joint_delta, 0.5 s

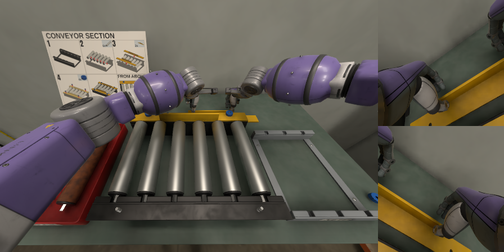R joints 128 38 -118 80 67 -44 58, 670 -202 53, -1 -1 -100, 100 0 -1, 25, tips 15 27 125, 23 68 125, 6 67 126, -10 40 66. L joints 105 9 -79 67 41 -71 61, 669 -21 53, 0 0 -100, -100 -1 0, 27, tips 15 -26 124, 23 -67 125, 6 -68 125, -10 -40 66. Torso joints 368. Base. Head 0 47. Camera 184 0 447, 68 0 -73, 0 -100 0

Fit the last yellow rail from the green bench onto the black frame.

R466491501483469519520481t500509500i500489501m500488500r500501499 L475497495482486526497487t500495500i500509500m500508500r500500500 B500500500
